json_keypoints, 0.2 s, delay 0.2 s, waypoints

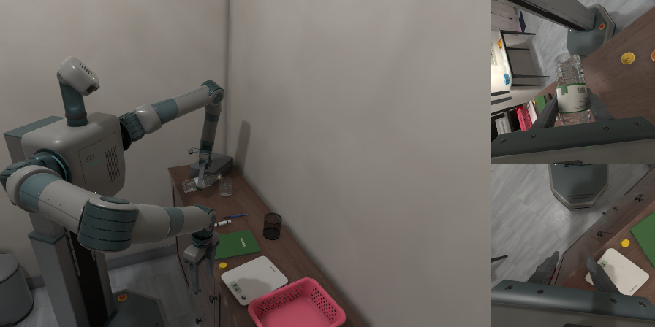R 547 -100 134, -1 0 -100, 23 97 0, 70. L 257 528 81, 12 -69 -71, -28 67 -69, 61. Camera 867 -807 972, -23 86 -45, 96 28 5
{"right": {"points": [547.7, -100.7, 254.2, 536.8, -144.3, 134.1, 557.3, -56.3, 134.3]}, "left": {"points": [242.1, 610.7, 166.3, 245.7, 554.6, 52.9, 268.0, 501.0, 108.8]}}

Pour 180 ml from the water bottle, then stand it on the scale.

{"right": {"points": [546.7, -101.0, 254.2, 537.3, -144.6, 134.0, 557.1, -56.4, 134.4]}, "left": {"points": [237.9, 609.8, 167.8, 251.7, 558.8, 53.1, 268.6, 503.9, 106.3]}}
